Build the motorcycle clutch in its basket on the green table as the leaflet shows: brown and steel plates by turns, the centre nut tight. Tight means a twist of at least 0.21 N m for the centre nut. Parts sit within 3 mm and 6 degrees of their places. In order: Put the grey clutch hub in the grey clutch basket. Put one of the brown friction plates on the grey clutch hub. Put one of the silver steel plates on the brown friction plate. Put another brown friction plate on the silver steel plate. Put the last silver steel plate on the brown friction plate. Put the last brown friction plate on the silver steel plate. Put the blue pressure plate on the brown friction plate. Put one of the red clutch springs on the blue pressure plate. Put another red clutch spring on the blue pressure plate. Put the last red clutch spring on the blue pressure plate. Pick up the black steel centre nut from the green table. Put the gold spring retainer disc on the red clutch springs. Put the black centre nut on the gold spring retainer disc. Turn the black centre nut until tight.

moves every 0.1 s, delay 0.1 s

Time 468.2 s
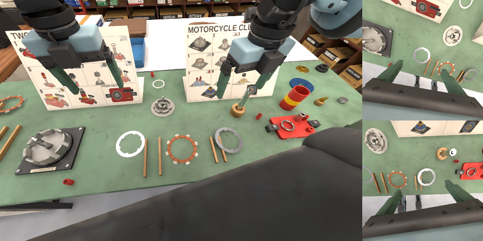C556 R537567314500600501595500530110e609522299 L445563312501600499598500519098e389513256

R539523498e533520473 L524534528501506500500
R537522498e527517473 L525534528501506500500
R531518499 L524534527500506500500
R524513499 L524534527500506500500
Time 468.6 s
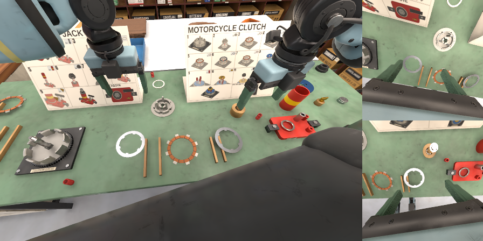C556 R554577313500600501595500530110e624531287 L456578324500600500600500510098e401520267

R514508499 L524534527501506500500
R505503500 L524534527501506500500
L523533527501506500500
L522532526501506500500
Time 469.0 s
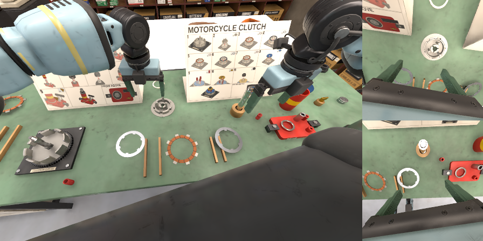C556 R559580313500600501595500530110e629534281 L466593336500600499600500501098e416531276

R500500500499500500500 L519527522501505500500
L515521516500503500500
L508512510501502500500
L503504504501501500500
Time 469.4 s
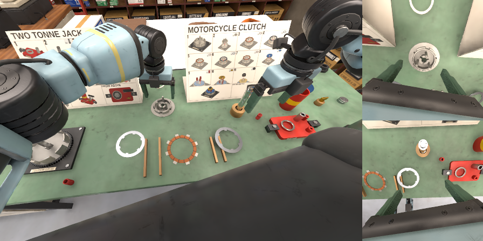C556 R559580313500600500595500530110e628534281 L474604345500600499600500494098e433541279

hold
hold
hold
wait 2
L501514499
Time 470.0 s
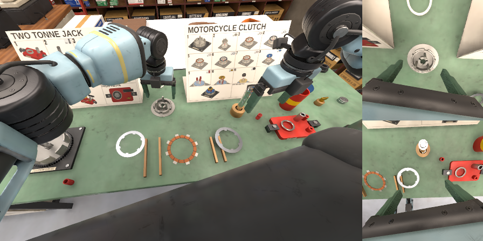C556 R559580313500600500595500530110e628534282 L474605345500600500600500494098e435541280

L502526498500501501500e505511500
L502528499e506513499
L501522500500501500500e505512500
L500519499e503510499
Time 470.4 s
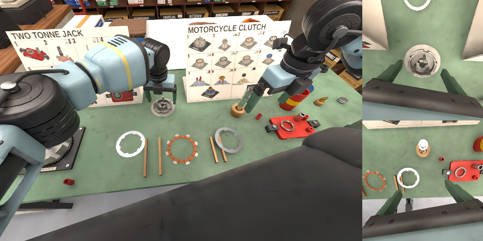C556 R559580313500600500595500530110e628534282 L475613345499600500600501493098e437546279

L500515500
L499509500
hold
hold
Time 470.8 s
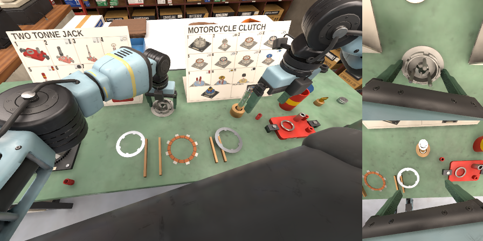C556 R559580313500600500595500530110e628534282 L475620345500600500600500492098e438549279

hold
L500500500500500500472
hold
hold
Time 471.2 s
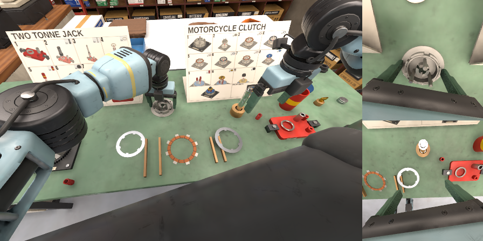C556 R559580313500600500595500530110e628534282 L475620345500600500600500492090e438549279

hold
hold
hold
L498485499
L493471497500499500500
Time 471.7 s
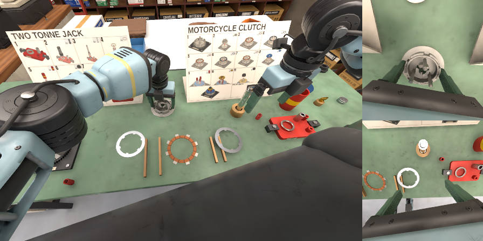C556 R559580313500600500595500530110e628534282 L475619344500600500600500492084e438549279

L479467490500498500500
L465471482500498500500e448475493
L456476479500497500500e444477488
L454481477499497499500e447482484
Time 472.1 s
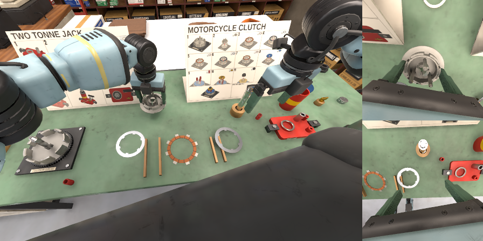C556 R559580313500600500595500530110e628534281 L464606339499600501600501495084e423540278

L454484476499498499500e450487481
L453486476499498500500e452488476
L452488475499497500500e456490475
L452488475499497500500e459491473
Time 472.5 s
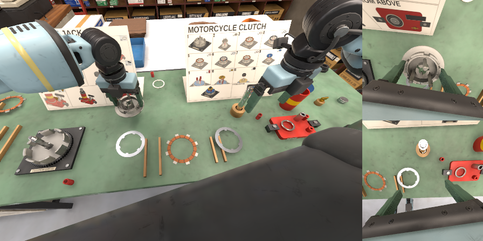C556 R559580313500600500595500530110e628534281 L443599328500600501600500499084e400533269

L452490475499497500500e462492471
L452489476500497500500e464492469
L452490476500497500500e467495467
L452492475e469497465
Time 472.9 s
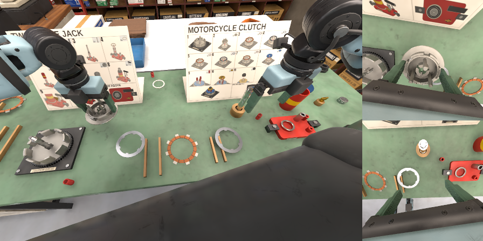C556 R559580313500600500595500530110e628534281 L422594317500600501600500503084e382529256

L452492475499498500500e473498466
L452492475499497501500e475499464
L453494475500497500500e477502463
L453495475500497500500e480503464
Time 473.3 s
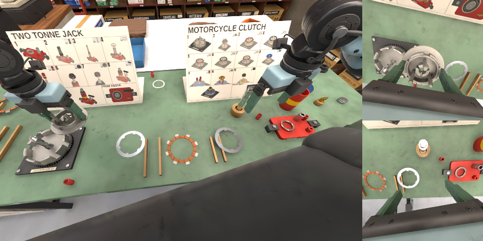C556 R559580313500600500595500530110e628534281 L401591306500600500600500507084e370529240

L453497476e483502464
L456498477499498500500e487502469
L464501481499498500500
L474502487500498501500
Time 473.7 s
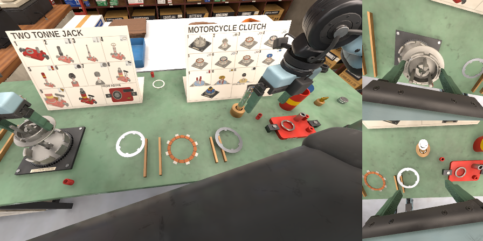C556 R559580313500600500595500530110e629534281 L382590296500600500599500510084e362530224

L486501493
hold
hold
hold
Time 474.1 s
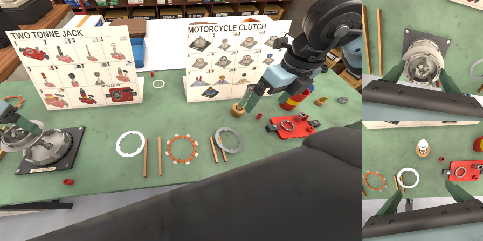C556 R559579313500600500595500530110e628534281 L376591293499600500599501512084e360531219

hold
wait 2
L501509501500500499500
L502519501
L501520500
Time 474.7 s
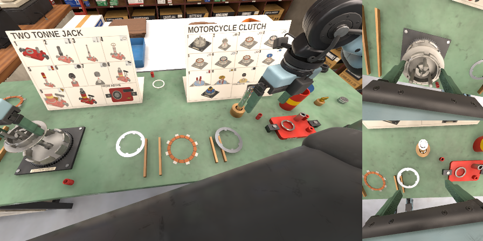C556 R559579313500600500595500530110e628534282 L377594294500600500599500511084e360532219

L500517500
L500518500
L500520500e500504502
L500519500e501504504
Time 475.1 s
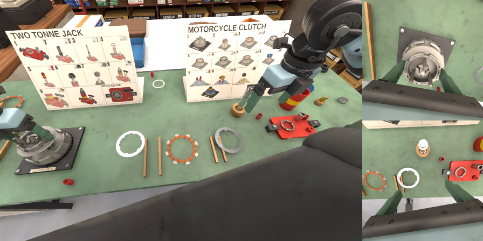C556 R559579313500600500595500530110e628534282 L377602294500600500599500511084e360535220

L500516500e500504501
L500515499
L500514499
L500514500
